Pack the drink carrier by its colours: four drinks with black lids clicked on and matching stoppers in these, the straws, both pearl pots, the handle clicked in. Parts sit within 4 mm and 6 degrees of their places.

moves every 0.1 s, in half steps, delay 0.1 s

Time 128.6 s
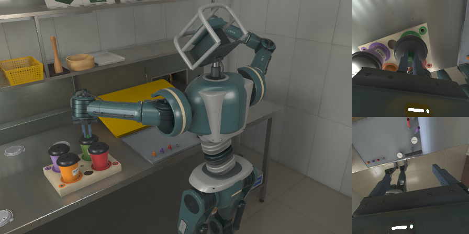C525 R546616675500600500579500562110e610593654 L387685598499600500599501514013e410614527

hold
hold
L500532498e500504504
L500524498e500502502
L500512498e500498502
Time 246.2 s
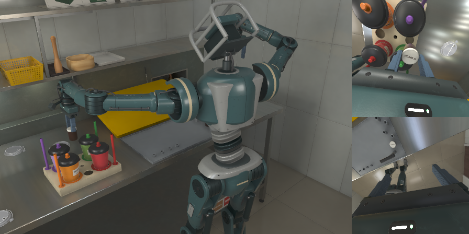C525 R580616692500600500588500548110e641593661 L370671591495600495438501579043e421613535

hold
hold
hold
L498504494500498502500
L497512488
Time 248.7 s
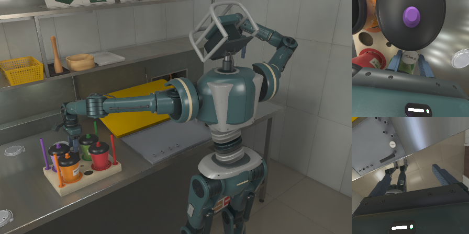C525 R580616692500600500588500548110e641593661 L370699589493600494438500579043e420618538

L500514500
hold
hold
hold
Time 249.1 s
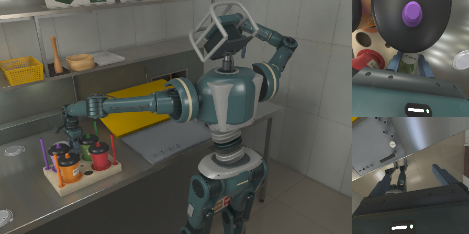C525 R580616692500600500588500548110e641593661 L370701589493600494438500579043e420619538

L500500500
hold
L500506500
L500514500
L500526500
L500532500
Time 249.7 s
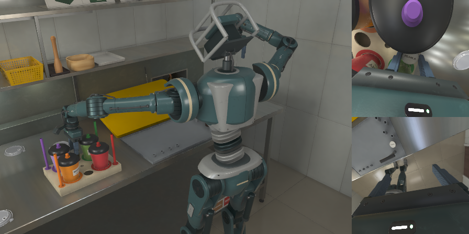C525 R580616692500600500588500548110e641593661 L370702589493600494438500579043e420619539

L498528500
L498518500
L500508500
L502502500500500500511
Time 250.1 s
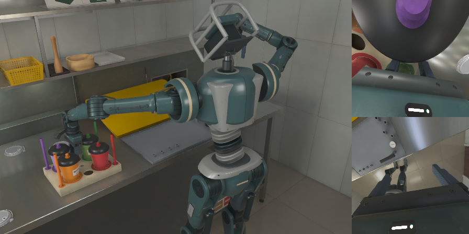C525 R580616692500600500588500548110e641593661 L370708589494600494438500579043e420622541

hold
L500500500
hold
hold
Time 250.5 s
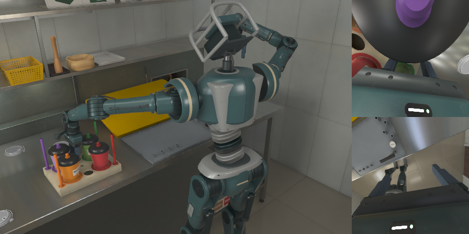C525 R580616692500600500588500548110e641593661 L370709589494600494438501579054e420622541

L500492500
L500478500
L500460500
L500442498
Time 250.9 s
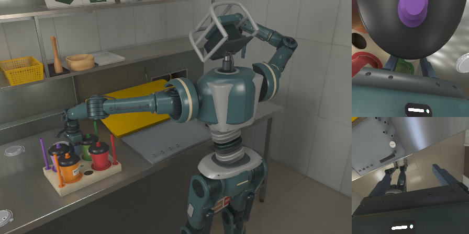C525 R580616692500600500588500548110e641593661 L370705589494600494438501579054e420621540

Re500502500 L500424500e502474478
L500414498e503470480
L504418502500500498500
L508428505502502498500
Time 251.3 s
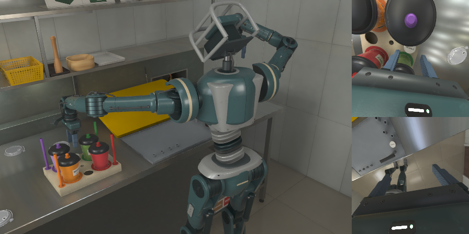C525 R580616692500600500588500548110e641593661 L370688589493600494438500578054e420616535

L523434518502506496500
L544436531502512494506
L563444547505516492500
L576456556507520488500
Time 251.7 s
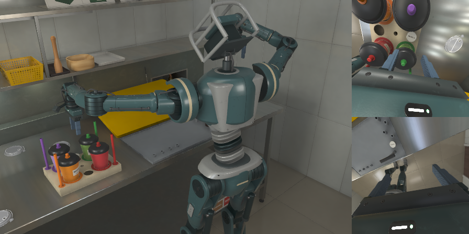C525 R580616692500600500588500548110e641593661 L377673594496600497443500582060e421613533

L584468562507522486500
L586478564507524486500
L589488567507524486500e498484526
L590494565507524486500
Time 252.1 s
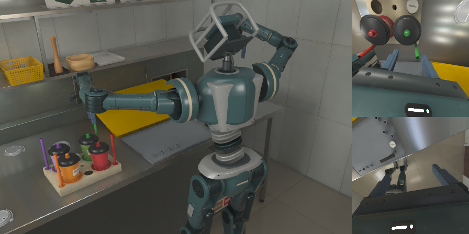C525 R580616692500600500588500548110e641593661 L396667608506600502458500591060e421611535

L588500565507522486500
L588508563505522484500
L588512565503524484500
L586518562503524484500
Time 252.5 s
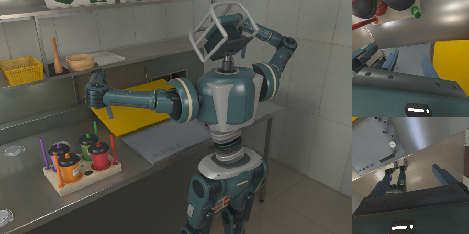C525 R580616692500600500588500548110e641593661 L415668622517598504475500597060e420609544

L586524560503522486500e504498560
L586532560503522486500
L580536558503520486500
L572542551501518486500
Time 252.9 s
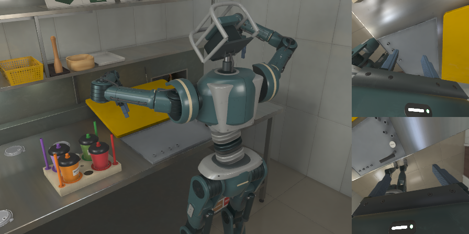C525 R580616692500600500588500548110e640593661 L435674636528596502492500600060e421610557

L559542542501516490500
L546538533501512492500
L530526522502508494500
L517514513502504496500
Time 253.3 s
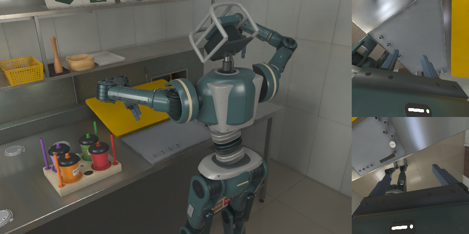C525 R580616692500600500588500548110e640593661 L447683644536593498503500600060e423614570

L508506505
L502502500
hold
hold
hold
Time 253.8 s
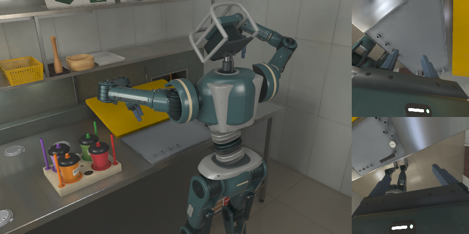C525 R580616692500600500588500548110e640593661 L449684645537593499505500600060e424616572

B500496494
B501490483
B501483470
B501476460
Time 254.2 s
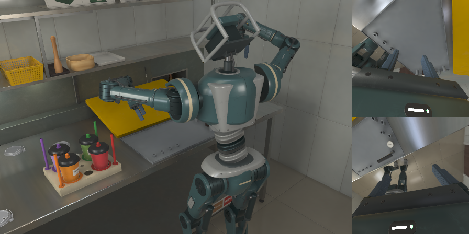C525 R587616692500600500589500545110e644593660 L454684650537593498508499600060e425616576

B502471453
B502469448
B501468446
B501469447
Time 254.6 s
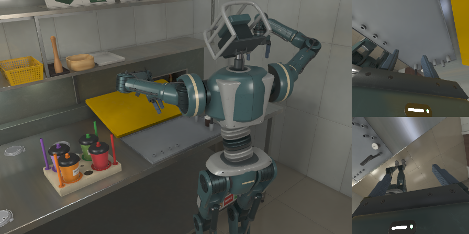C525 R617616693500600500595500531110e667593653 L479684671536593492523500597060e439616600

B501471451
B501475458
B501481467
B501488478
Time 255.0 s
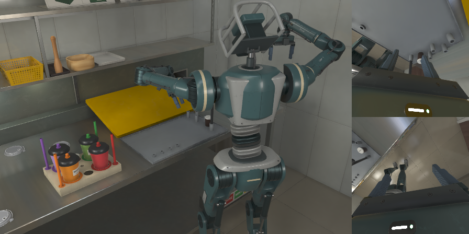C525 R646616688500600500599500517110e691593640 L506684686534593487537500593060e457616623

B501494490
hold
hold
hold
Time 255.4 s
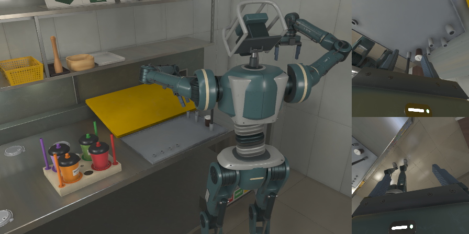C525 R651616687500600500599500514110e697593637 L512684689534593486539500592060e463616629

hold
hold
hold
hold
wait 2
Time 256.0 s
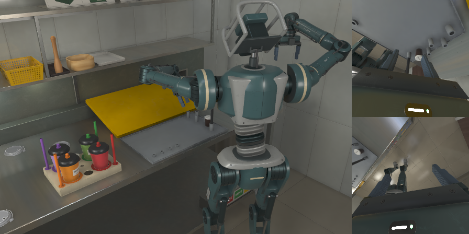C525 R651616687500600500599500514110e697593637 L511684689534593486539500592060e462616629

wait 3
L508500503500502500500
L516504503498504498500
L530510506498506496500
L541516511498510494500
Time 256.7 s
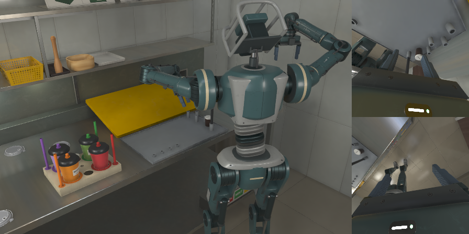C525 R651616687500600500599500514110e697593637 L513684689534593485540500591060e463616630

L557524514496514494500
L569530517495516492500
L573532519495516492500
L569532519495516492500e561524547
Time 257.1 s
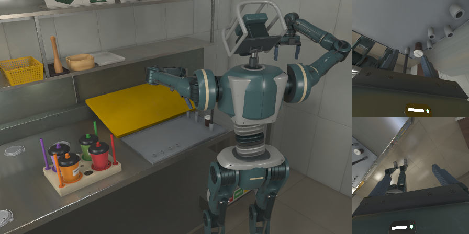C525 R651616687500600500599500514110e697593637 L525689692538590479549500587060e471621638

L561528514497514492500
L547522511498510494500
L532514506498508496500
L518506505
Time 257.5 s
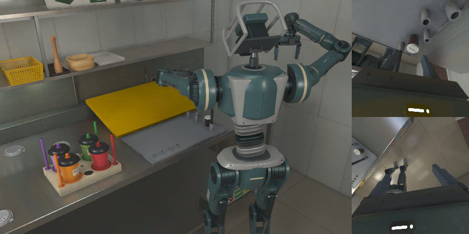C525 R651616687500600500599500514110e697593637 L539696695540587472558500581060e483626646

L508504503
L502502500500500500500
hold
hold
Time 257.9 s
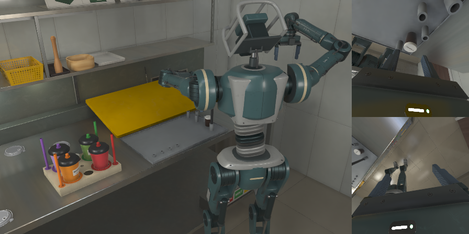C525 R651616687500600500599500514110e697593637 L541697696540587470560500580060e485627648

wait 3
L502508498
L504520496
L513536491
L519548487
L521550486
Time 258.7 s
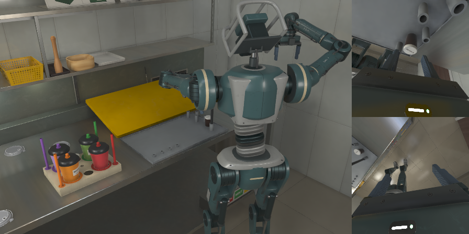C525 R651616687500600500599500514110e697593637 L543701695540587470560500580060e486630648

L519542485500500500497
L515530489
L508518495500500500497
L502508498
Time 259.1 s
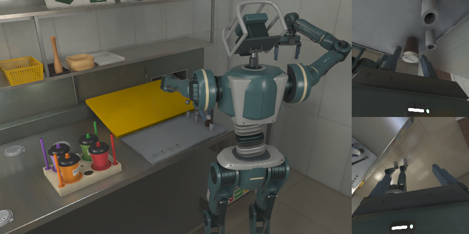C525 R651616687500600500599500514110e697593637 L547710692540586470560500580057e488635648

L500502498500500500497
hold
L500500500500500500497
hold
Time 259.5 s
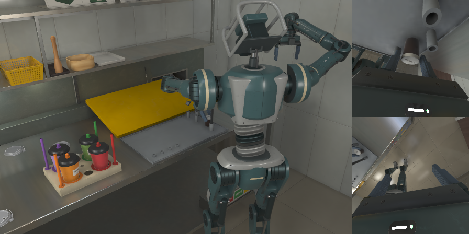C525 R651616687500600500599500514110e697593637 L547711691540586470560500580052e488635648

L500500500500500500497
hold
L500500500500500500497
hold
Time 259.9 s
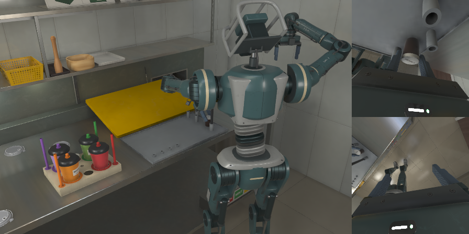C525 R651616687500600500599500514110e697593637 L547711691540586470560500580046e488635648

L500498500500500500497
L498494500e500490504
L494488502500500500497
L484488503
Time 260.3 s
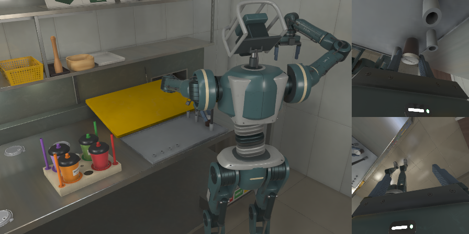C525 R651616687500600500599500514110e697593637 L547711691540586470560500580043e488635648

L468494502
L450498502500500500497
L440500504
L434500503
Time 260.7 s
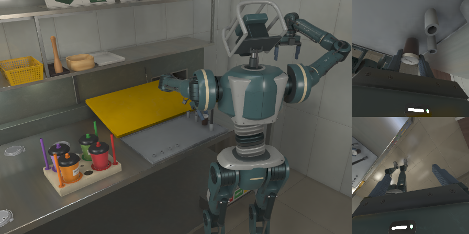C525 R651616687500600500599500514110e697593637 L540709692540587470560500580043e485633646

L432500503
L431500505e481494487
L433500505e485494489
L438498503e485498489
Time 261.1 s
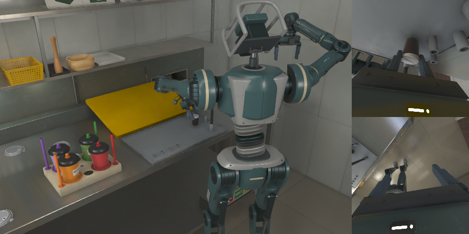C525 R651616687500600500599500514110e697593637 L525709693540586470560500580043e479633643

L446500502e489500491
L464504503
L480506503
L490510501
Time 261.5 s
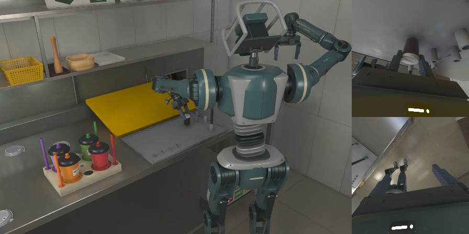C525 R651616687500600500599500514110e697593637 L513709693540586470560500580043e477633641

L496510500
hold
hold
L502500500500500500517
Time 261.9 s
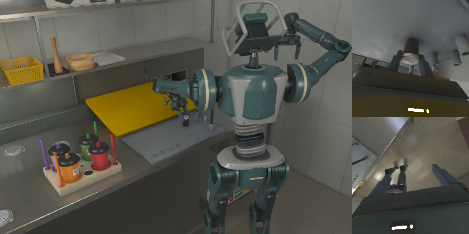C525 R651616687500600500599500514110e697593637 L512711693540586470560500580043e478634641

hold
hold
hold
hold
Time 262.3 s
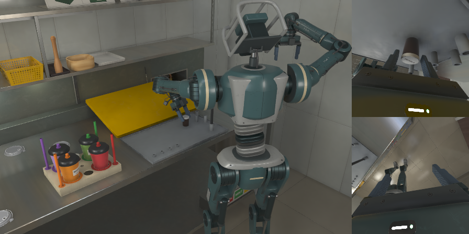C525 R651616687500600500599500514110e697593637 L512711693540586470560500580060e478634641

L500492500
L500480500
L498464500502500500500
L498454500504500502500
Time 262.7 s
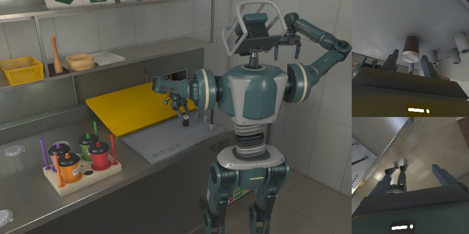C525 R651616687500600500599500514110e697593637 L512709693540586470560500580060e477633641

L500460500509500513500
L500472500516500523500
L500480500522500530500e477452484
L498486500524500532500e485454491
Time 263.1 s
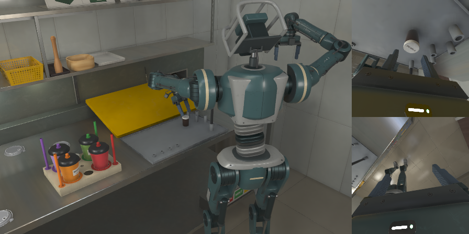C525 R651616687500600500599500514110e697593637 L512701694532592477560500580060e472626638

L498490500522500532500
L498494500520498530500
L498494502520498526500
L498494502518500523500
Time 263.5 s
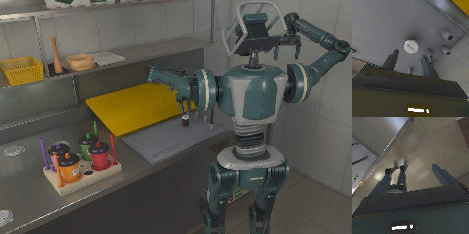C525 R651616687500600500599500514110e697593637 L512698694509599493560500580060e469618637

L500496502511500517500
L500498502507500511500
hold
hold
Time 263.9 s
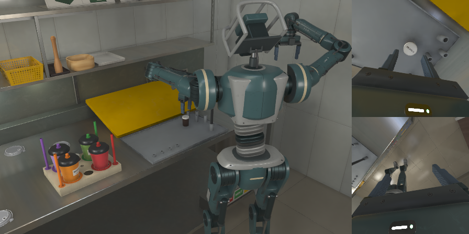C525 R651616687500600500599500514110e697593637 L512697694495600504560500580060e470614637

hold
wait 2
L500506500
L500514500
L500526500
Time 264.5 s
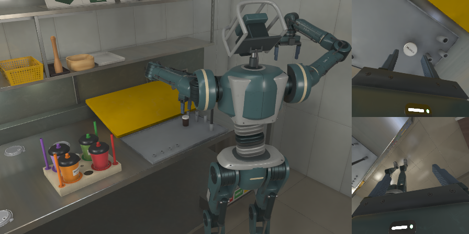C525 R651616687500600500599500514110e697593637 L511698694495600504560500580060e470614637

L498534502500500502497
L498536502
L498530502e508508507
L498522502500500500497
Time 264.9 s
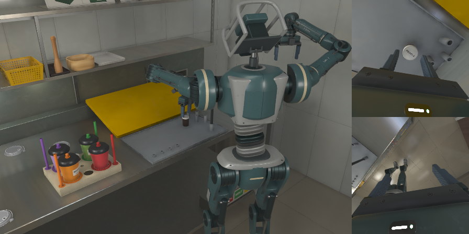C525 R651616687500600500599500514110e697593637 L511704694494600504560500580057e471618638

L500514502
L500508500500500500497
hold
L500500500500500500497
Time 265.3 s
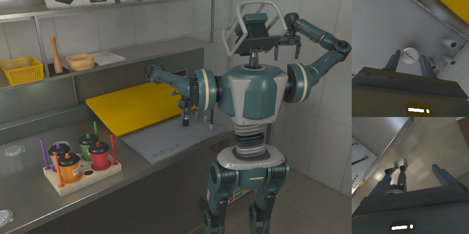C525 R651616687500600500599500514110e697593637 L511708695494600504560500580051e472619639

hold
L500500500500500500497
hold
L500498500500500500497
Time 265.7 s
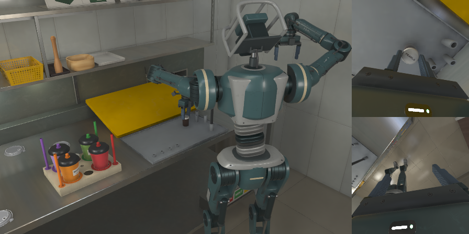C525 R651616687500600500599500514110e697593637 L511708695494600504560500580045e472619639

hold
L500500500500500500497
hold
L500498500500500500497
L500490500
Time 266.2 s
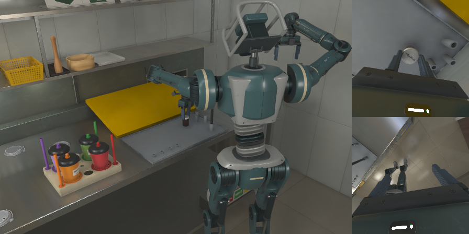C525 R651616687500600500599500514110e697593637 L511708695494600504560500580043e472619639

L498476500
L492458495500498500500
L485442491500492500500
L469428484500484500500
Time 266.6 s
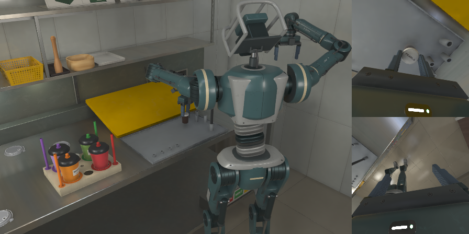C525 R651616687500600500599500514110e697593637 L510701694494600504559500581043e471616638

L453420479500478500500e463460457
L442420472500474500500e460458447
L434422467500470500500
L432426467500468502500
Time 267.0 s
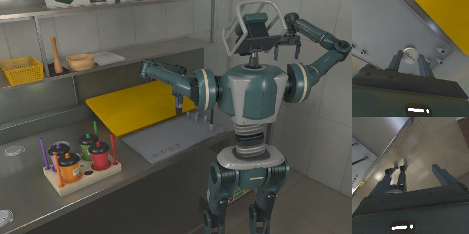C525 R651616687500600500599500514110e697593637 L499684689493600503543500590043e463608628

L428428467498466502500
L428436467498466500500
L432442467500468500500
L442456472500474502500
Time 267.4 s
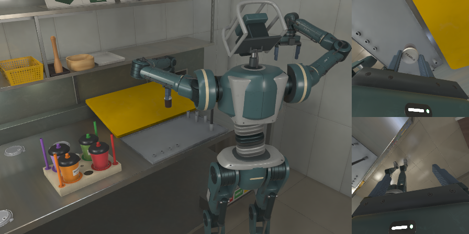C525 R651616687500600500599500514110e697593637 L483669682492600501519500598043e455604615

L453468479498478502500e488492469
L469482486498484500500e493492479
L482492493500492500500
L492498497
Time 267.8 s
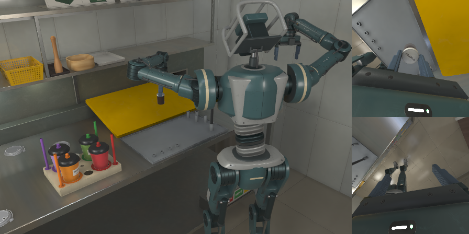C525 R651616687500600500599500514110e697593637 L474663677492600500504501600043e452603607

hold
hold
B500501501
B500503507
L500500500 B500508518
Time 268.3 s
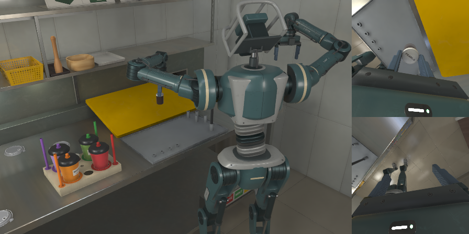C525 R651616687500600500599500515110e697593637 L473662677491600500504501600043e451603606

B500514531
B499519542
B499523552
B499527560
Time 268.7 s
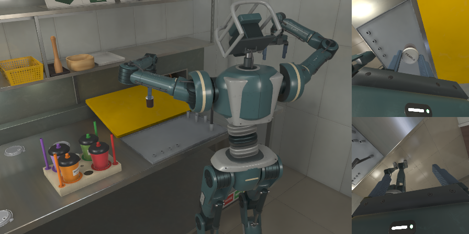C525 R632616692500600500597500525110e686593646 L456662664491600499493501600043e444603594

B498531567
B498533572
B498533575
B498533575
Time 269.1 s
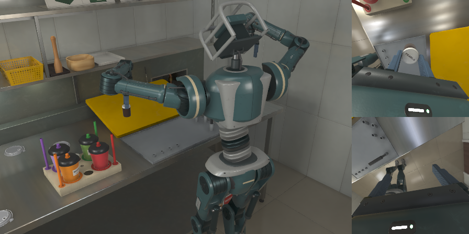C525 R593616697500600500589500545110e656593662 L427662632492600497472500596043e430603562

B498533573
B498532570
B498529565
B498526559
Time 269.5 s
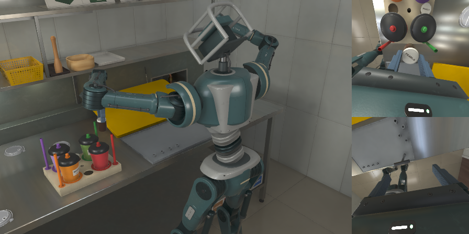C525 R551616693500600500577500564110e620593673 L404662593493600496452500587043e423603525

B499522550
B500518540
B500513529
B500507517
